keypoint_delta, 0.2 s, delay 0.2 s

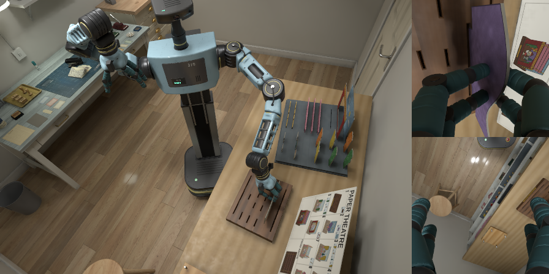R -359 533 675, 0 100 0, 100 0 6, 112, tips 19 -66 131, 19 66 131, -19 66 131, -19 -66 131. L 163 1060 447, 31 91 -29, 81 -41 -42, 0, tips 19 16 131, 19 3 124, -19 3 125, -19 17 131. Base. Camera 1162, -10 79 60, 99 13 0

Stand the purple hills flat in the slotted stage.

R500500500500500501500500501 L502503502502497495494501499t500494498i500504498m500504497r500492497 B500500500
